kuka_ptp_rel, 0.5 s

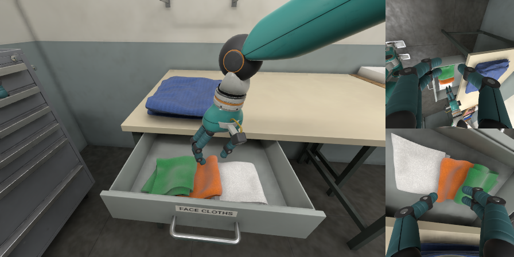R joints 91 26 -105 73 99 -51 -50, 496 -15 777, 4 12 -99, -38 92 10, 46, tips 0 -32 146, 12 31 147, -12 31 147. L joints 109 105 -121 119 -82 40 26, 408 387 950, 34 -22 -91, 94 1 35, 30, tips 0 24 146, 12 -23 147, -12 -23 147. Torso joints 486. Base. Head 6 34. Camera 196 9 1061, 82 8 -56, 10 -100 0

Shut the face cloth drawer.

R: PTP_REL {A1 4.16, A2 5.30, A3 -3.01, A4 10.93, A5 -2.47, A6 3.15, A7 8.16}
R: GRIP(44.1)
R: SET_thumb({thumb_x 0.0, thumb_y -1.2, thumb_z 0.5})
L: PTP_REL {A1 0.00, A2 0.02, A3 0.00, A4 -0.03, A5 0.04, A6 0.00, A7 -0.06}
